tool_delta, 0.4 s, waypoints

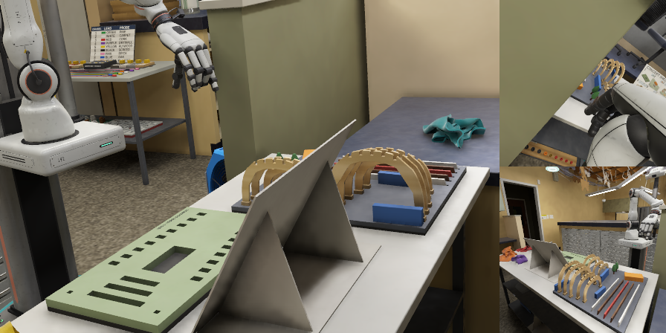R -201 335 1894, 0 100 0, 76 0 -65, 118, tips 21 -16 175, 25 148 177, 6 99 165, -17 106 170, -38 125 154. Base. Camera 575, -3 31 95, 100 10 0

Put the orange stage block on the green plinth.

R500500500500500500480t500500500i497500499m502463444r502451426l508429436
